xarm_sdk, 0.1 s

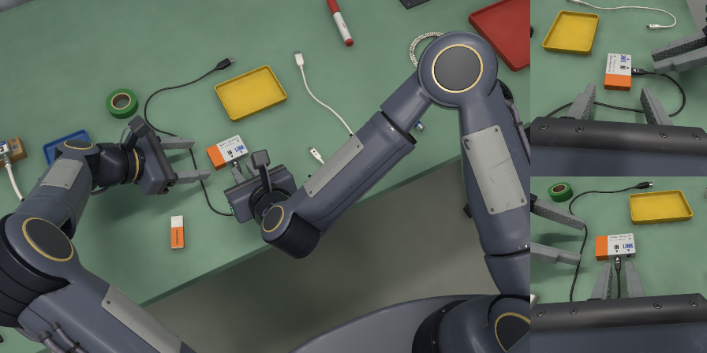R 491 68 41, 82 8 -57, 9 -100 0, 17. L 550 142 42, 8 -81 -59, -100 -9 0, 63. Camera 56 160 899, 43 -13 -89, -36 -93 -4
right.set_servo_cartesian([490.7, 67.8, 40.9, -179.6, -55.0, 4.8])
right.set_gripper_position(134)
left.set_servo_cartesian([549.8, 142.1, 41.5, -179.7, -54.2, -84.9])
left.set_gripper_position(487)

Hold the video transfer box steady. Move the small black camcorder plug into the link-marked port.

right.set_servo_cartesian([505.0, 70.9, 29.1, -179.5, -55.0, 4.7])
left.set_servo_cartesian([552.9, 127.1, 28.8, -179.7, -54.2, -84.9])
